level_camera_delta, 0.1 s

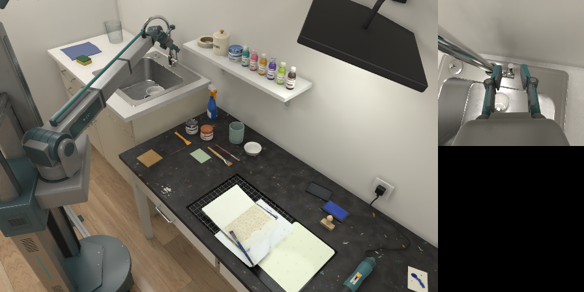R -265 922 2003, 38 71 59, 81 6 -59, 36. Base. Camera 1222, 1 66 76, 100 -2 0

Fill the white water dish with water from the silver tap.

R508513511 B500500500
